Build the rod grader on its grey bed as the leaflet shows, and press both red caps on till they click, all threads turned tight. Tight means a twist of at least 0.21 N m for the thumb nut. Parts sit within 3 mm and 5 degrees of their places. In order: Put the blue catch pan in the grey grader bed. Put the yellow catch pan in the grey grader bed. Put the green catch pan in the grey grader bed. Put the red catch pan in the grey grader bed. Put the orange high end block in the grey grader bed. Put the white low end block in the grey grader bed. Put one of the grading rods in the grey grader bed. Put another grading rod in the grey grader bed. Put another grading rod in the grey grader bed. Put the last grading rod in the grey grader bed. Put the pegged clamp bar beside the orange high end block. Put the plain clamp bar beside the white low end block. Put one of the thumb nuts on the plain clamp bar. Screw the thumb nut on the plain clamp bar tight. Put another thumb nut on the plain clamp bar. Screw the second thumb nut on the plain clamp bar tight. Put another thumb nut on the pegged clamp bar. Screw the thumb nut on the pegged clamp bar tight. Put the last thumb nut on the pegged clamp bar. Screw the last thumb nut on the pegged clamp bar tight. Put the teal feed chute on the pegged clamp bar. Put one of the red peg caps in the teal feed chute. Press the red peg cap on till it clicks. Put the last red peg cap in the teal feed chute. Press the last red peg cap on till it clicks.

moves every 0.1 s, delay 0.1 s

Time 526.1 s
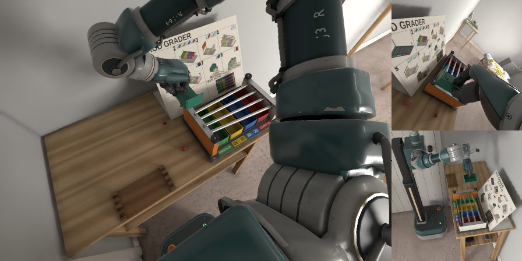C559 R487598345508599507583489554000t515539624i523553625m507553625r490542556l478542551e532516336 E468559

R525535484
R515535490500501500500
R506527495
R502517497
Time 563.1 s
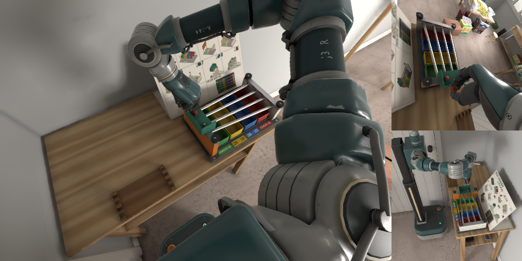C559 R491612344482598502598518492008t515535624i524557625m507558625r490542556l478542551e550535341 E468559

R514497492500482500500
R516497491500481499500e518497495
R517496491500481499500e520498494
R516497491500482500500e522499493
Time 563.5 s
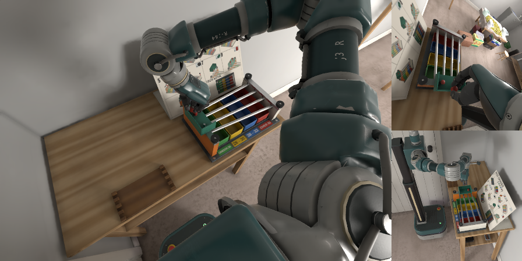C559 R498611341483598497597517519008t515535624i524557625m507558625r490542556l478542551e558535339 E468559

R514498492500482500500
R512499493500481500500
R510499494500481500500
R508500495500482500500
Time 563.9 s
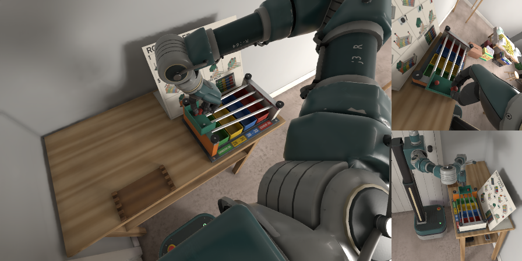C559 R503611339484598493589518542008t515535624i524557625m507558625r490542556l478542551e564535337 E468559

R506501496501482500500
R505502496501481500500
R504503497500481500500
R502503498500483500500
